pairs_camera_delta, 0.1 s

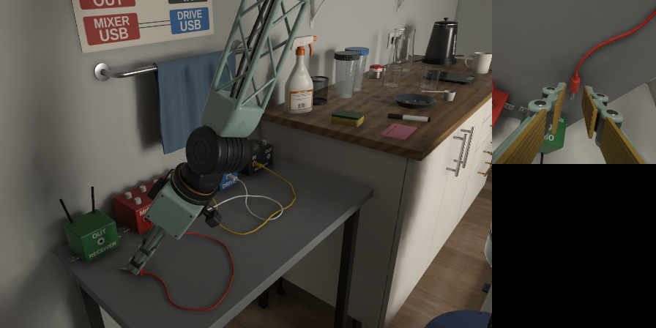R -233 207 827, -54 68 49, -25 43 -87, 28. Camera 584, -3 -90 -43

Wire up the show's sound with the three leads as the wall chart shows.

position x=-1 y=+13 z=+6 rotation rx=+0.0 ry=+0.4 rz=+0.3
